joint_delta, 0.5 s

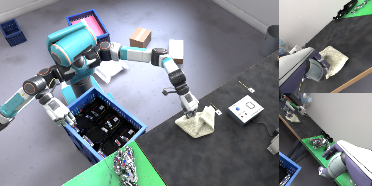R joints 133 60 -56 117 83 -91 43, 580 -200 918, 25 6 -97, 93 25 26, 30, tips 15 25 122, 23 70 123, 7 70 123, -9 31 79, -18 32 71. L joints 116 49 -62 76 63 -76 25, 803 331 773, 13 1 -99, -99 -3 -13, 0, tips 17 -48 117, 23 -56 121, 5 -52 120, -8 -29 64, -17 -31 56. Torso joints 17. Camera 1191 -187 1819, -51 30 -81, 55 83 -4

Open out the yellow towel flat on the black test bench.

R500500500500500500500499t500499499i500499500m500500500r500500499l501501500 L511518501548468531543500t498505505i500497501m501499503r499497514l499499514
